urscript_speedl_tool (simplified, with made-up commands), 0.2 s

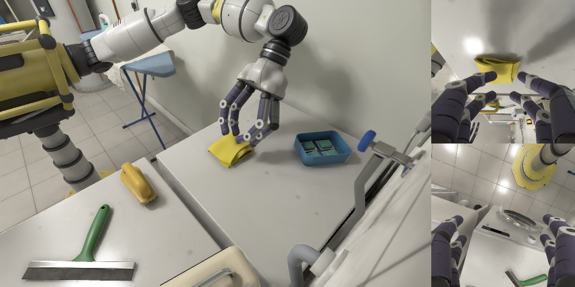R -719 432 274, 0 100 0, 48 0 88, 202, tips 30 -117 235, 29 116 235, -29 116 235, -29 -116 235. L 60 467 533, -41 83 -38, 68 0 -74, 52, tips 29 49 235, 29 -28 235, -29 -31 235, -29 30 234. Camera 1396, -3 69 72, 100 4 0

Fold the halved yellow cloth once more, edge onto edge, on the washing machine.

right: speedl(in_tool([0.000, 0.000, 0.000, 0.00, 0.00, 0.00]), a=5)
right: rq_move(0)
right: set_thumb([0.000, 0.000, 0.000])
right: set_index([0.000, 0.000, 0.000])
right: set_middle([0.000, 0.000, 0.000])
right: set_ring([0.000, 0.000, 0.000])
left: speedl(in_tool([0.021, -0.001, 0.031, 0.09, 0.00, 0.02]), a=5)
left: rq_move(190)
left: set_thumb([0.000, 0.000, 0.000])
left: set_index([0.000, 0.000, 0.000])
left: set_middle([0.000, 0.000, 0.000])
left: set_ring([0.000, 0.000, 0.000])
